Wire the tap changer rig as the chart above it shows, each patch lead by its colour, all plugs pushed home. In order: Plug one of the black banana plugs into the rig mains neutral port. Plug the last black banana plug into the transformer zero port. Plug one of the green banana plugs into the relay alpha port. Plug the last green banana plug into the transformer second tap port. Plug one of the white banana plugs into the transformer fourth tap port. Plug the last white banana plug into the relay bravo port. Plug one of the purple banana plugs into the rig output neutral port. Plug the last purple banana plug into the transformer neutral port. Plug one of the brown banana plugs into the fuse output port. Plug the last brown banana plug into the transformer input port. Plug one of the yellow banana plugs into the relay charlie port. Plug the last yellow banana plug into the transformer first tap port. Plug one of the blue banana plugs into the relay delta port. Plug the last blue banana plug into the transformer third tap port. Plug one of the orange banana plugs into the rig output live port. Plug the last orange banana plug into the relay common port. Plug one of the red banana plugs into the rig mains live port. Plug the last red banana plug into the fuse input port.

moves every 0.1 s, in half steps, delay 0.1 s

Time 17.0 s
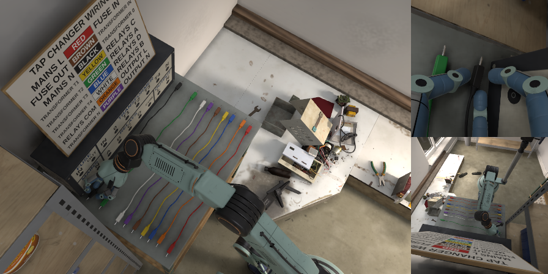C567 R432809330438571466436481575025t500480646i517511646m482511646e539744301

R490500503515490507500
R488502499519486508500
R491504493521482509500m500501500
R493506492515484507500
R495508496
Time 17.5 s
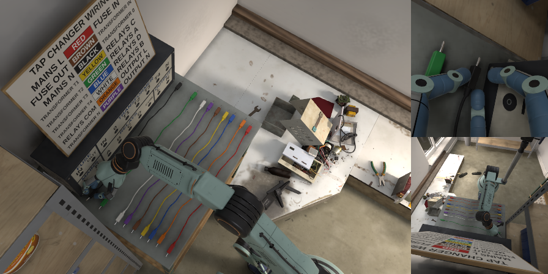C567 R430809330438572469431468564024t500480646i517510647m482507646e538744300

Rm500505502
Rt500500501i498499500m501504502
Rt500503501i496497500m504502501
Ri496497500m504500501
Rt500504501i495497500m505500501
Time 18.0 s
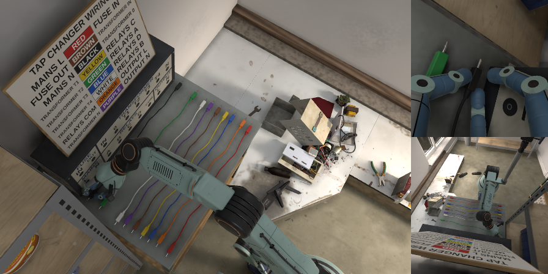C567 R430810329438572469429465561020t500482646i516509647m484507646e538744300

Rt500500501i498499499m502501500
Rt500506497i491495495m509496495
R497506500t500512493i485491490m517491489
Rt500515491i482490488m520489486
Ri488493491
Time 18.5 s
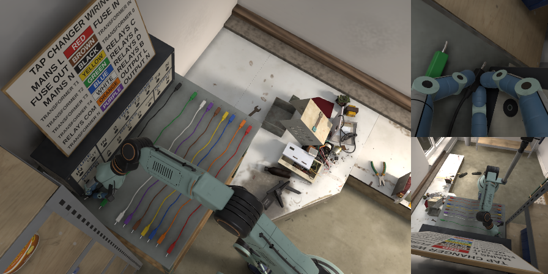C567 R430810329438572469429465561006t500486646i506503643m489507646e538744300

R498496499t500515492i491495494m518488487
R501488498i492496495m518487487
R505476497i493496496
R512466491t500512495i498499500m514488491
R512474491t500510495i500500501m512489492
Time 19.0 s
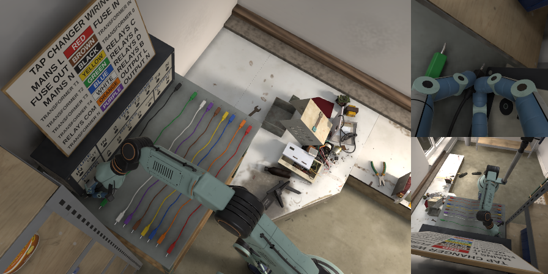C567 R430807329438572469429465561002t500487645i501501640m489507645e539743300

R505490497t500510495m512488492
hold
R500500500m512487491
hold
R508494499503510500500
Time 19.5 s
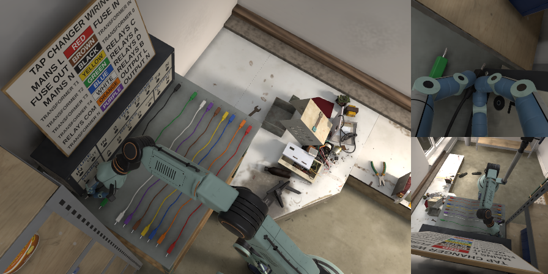C567 R432804328438572469429465561003t500487646i502501641m489507646e540741298

R521490499504526498500
R529486495505534497500t500511494m512486490
R530486498507534498500t500512494i498500500m513485490
R527488501507534498500t500514493i496498499m515484488
R526488503507536498500t500515491i494497497m517483486
